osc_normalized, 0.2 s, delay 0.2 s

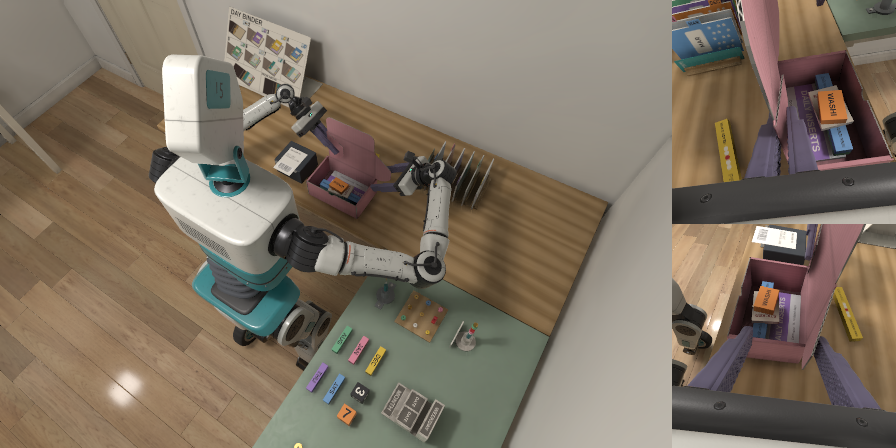R 486 -193 169, 1 76 -64, 100 0 1, 75. L 527 17 149, -1 -76 -64, -100 1 0, 8. Base. Camera -302 -634 1382, 40 33 -86, 56 -83 -6

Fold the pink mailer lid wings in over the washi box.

[-0.072, 0.126, 0.006, 0.000, 0.000, 0.000, -0.18, 0.002, 0.003, -0.001, 0.000, 0.000, 0.000, 1.00, 0.000, 0.000, 0.000]
